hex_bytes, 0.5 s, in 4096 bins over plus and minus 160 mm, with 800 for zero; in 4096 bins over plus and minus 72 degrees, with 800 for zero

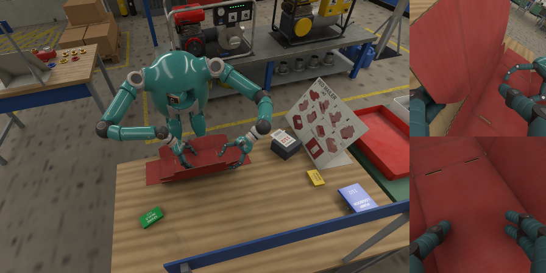R -143 989 740, 59 78 -19, -21 -7 -98, 79, tips 0 -49 146, 12 48 147, -12 48 147. L 36 887 652, -75 54 -37, -59 -32 74, 59, tips 0 39 146, 12 -38 147, -12 -36 146. Base. Camera 1812, -6 73 68, 100 8 0

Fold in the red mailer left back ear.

8008008008008008005438007F37FE8008008008008008007885AA6E584C7D466C8688008008008008008008007ED808800800800
